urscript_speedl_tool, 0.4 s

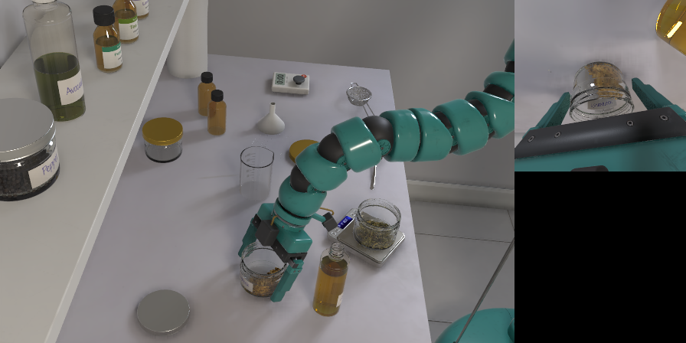R 53 879 758, -34 92 -20, 50 0 -86, 110. Camera 1665, 3 64 77, 100 -5 0

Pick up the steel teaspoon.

speedl(in_tool([-0.028, -0.007, -0.120, -0.01, 0.01, -0.07]), a=5)
rq_move(0)
